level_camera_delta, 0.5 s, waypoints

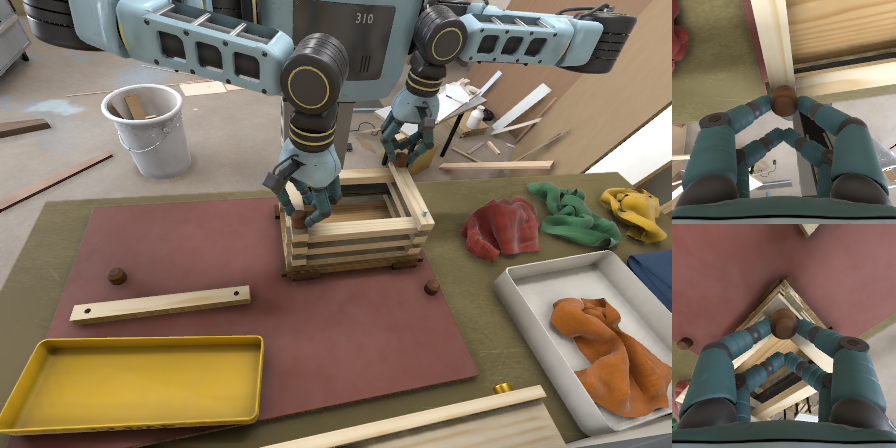R -2 385 358, 0 100 0, -85 0 52, 20, tips 18 -18 130, 19 18 131, -19 6 127, -19 -6 127. L 182 387 543, 0 100 0, -100 0 -3, 20, tips 19 18 130, 19 -18 131, -19 -6 127, -19 5 127. Base. Camera 551, 9 76 65, 99 -12 0

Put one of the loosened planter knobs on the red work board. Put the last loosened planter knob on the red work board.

R487499503500414500485t500516494i500476489m500488494r500511494 L487500495499414501485t500484494i500523489m500512494r500488493 B500500500
